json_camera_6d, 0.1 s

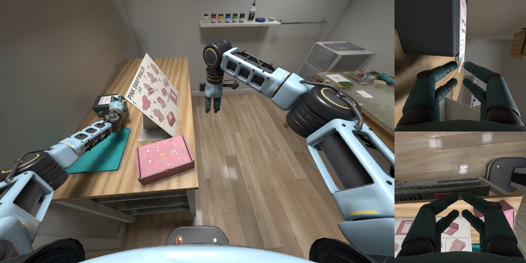R 61 -100 572, 0 62 78, 1 78 -62, 5, tips 18 -10 131, 19 11 131, -19 10 131, -19 -10 131. L -440 -174 759, -25 -62 74, -4 -76 -65, 10, tips 18 13 131, 19 -13 131, -19 -13 131, -19 13 131. Base. Head 0 50. Camera 549, 0 -64 -77
{"right": {"position": [0.061, -0.100, 0.572], "rotation": [1.000, -0.006, 0.004, 0.007, 0.783, -0.622], "gripper": 0.005, "thumb": [0.018, -0.010, 0.131], "index": [0.019, 0.011, 0.131], "middle": [-0.019, 0.010, 0.131], "ring": [-0.019, -0.010, 0.131]}, "left": {"position": [-0.440, -0.174, 0.759], "rotation": [-0.966, 0.197, -0.166, -0.044, -0.761, -0.647], "gripper": 0.010, "thumb": [0.018, 0.013, 0.131], "index": [0.019, -0.013, 0.131], "middle": [-0.019, -0.013, 0.131], "ring": [-0.019, 0.013, 0.131]}, "base": [0.000, 0.000, 0.000], "head": [-0.001, 0.871]}

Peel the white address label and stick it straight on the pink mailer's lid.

{"right": {"position": [0.061, -0.100, 0.572], "rotation": [1.000, -0.006, 0.004, 0.007, 0.783, -0.622], "gripper": 0.005, "thumb": [0.018, -0.010, 0.132], "index": [0.019, 0.010, 0.132], "middle": [-0.019, 0.010, 0.131], "ring": [-0.019, -0.010, 0.131]}, "left": {"position": [-0.440, -0.174, 0.759], "rotation": [-0.966, 0.197, -0.166, -0.044, -0.761, -0.647], "gripper": 0.003, "thumb": [0.018, 0.010, 0.131], "index": [0.019, -0.008, 0.131], "middle": [-0.019, -0.008, 0.131], "ring": [-0.019, 0.007, 0.131]}, "base": [0.000, 0.000, 0.000], "head": [-0.002, 0.871]}
